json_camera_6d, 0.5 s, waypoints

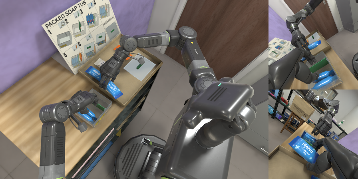R -129 -31 902, -28 62 73, -55 52 -65, 48, tips 16 19 124, 23 83 125, 6 80 125, -10 43 56, -22 42 51. L -199 79 815, 0 36 93, -57 77 -30, 32, tips 15 -23 124, 24 -70 126, 7 -70 125, -10 -41 64, -22 -39 58. Base. Camera 1733, 13 -46 -88
{"right": {"position": [-0.129, -0.031, 0.902], "rotation": [0.784, 0.589, -0.197, -0.552, 0.516, -0.655], "gripper": 0.048, "thumb": [0.016, 0.019, 0.124], "index": [0.023, 0.083, 0.125], "middle": [0.006, 0.080, 0.125], "ring": [-0.010, 0.043, 0.056], "little": [-0.022, 0.042, 0.051]}, "left": {"position": [-0.199, 0.079, 0.815], "rotation": [0.822, 0.533, -0.202, -0.570, 0.767, -0.296], "gripper": 0.032, "thumb": [0.015, -0.023, 0.124], "index": [0.024, -0.070, 0.126], "middle": [0.007, -0.070, 0.125], "ring": [-0.010, -0.041, 0.064], "little": [-0.022, -0.039, 0.058]}, "base": [0.000, 0.000, 0.000]}

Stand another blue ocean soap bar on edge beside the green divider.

{"right": {"position": [-0.157, -0.021, 0.865], "rotation": [0.785, 0.587, -0.198, -0.492, 0.395, -0.776], "gripper": 0.033, "thumb": [0.016, 0.036, 0.121], "index": [0.023, 0.074, 0.125], "middle": [0.007, 0.073, 0.123], "ring": [-0.011, 0.042, 0.056], "little": [-0.022, 0.042, 0.051]}, "left": {"position": [-0.189, 0.059, 0.796], "rotation": [0.803, 0.560, -0.203, -0.557, 0.827, 0.076], "gripper": 0.031, "thumb": [0.014, -0.023, 0.124], "index": [0.023, -0.070, 0.126], "middle": [0.007, -0.070, 0.125], "ring": [-0.010, -0.040, 0.066], "little": [-0.022, -0.039, 0.060]}, "base": [0.000, 0.000, 0.000]}
